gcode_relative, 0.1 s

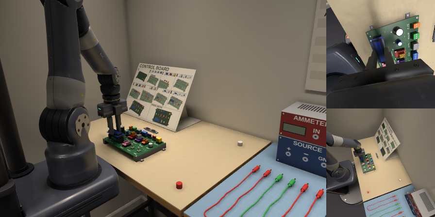R 299 130 918, 0 0 -100, 100 0 0, 23. Base. Camera -193 -690 1315, 65 69 -32, 72 -69 -4

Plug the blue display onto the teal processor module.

G91 G1 X0.1 Y0.6 Z-1.4 A0.0 B0.0 C-0.5 S0.0
